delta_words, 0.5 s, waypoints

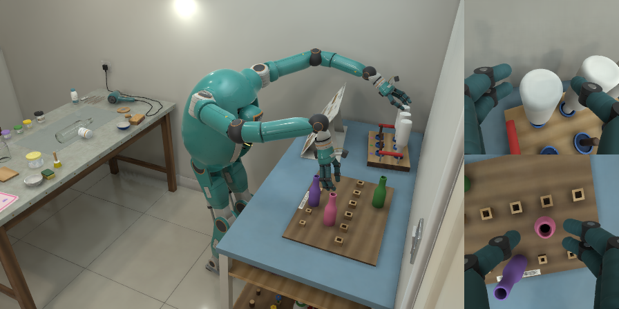R 364 840 1194, 30 93 -20, -57 1 -82, 47, tips 0 -33 145, 12 32 146, -12 31 147. L 841 805 1804, 67 52 -53, -61 -1 -79, 66, tips 0 42 145, 12 -41 146, -12 -41 146. Base. Camera 1037, -1 51 86, 100 1 0

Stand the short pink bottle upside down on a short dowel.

R right 2 down 8 near 4 cw 1 tipleft 1 close 1t500501500i500500500m500501500 L left 33 up 68 near 14 tipaway 0 open 1t500500500i500499500m500500500 B500500500
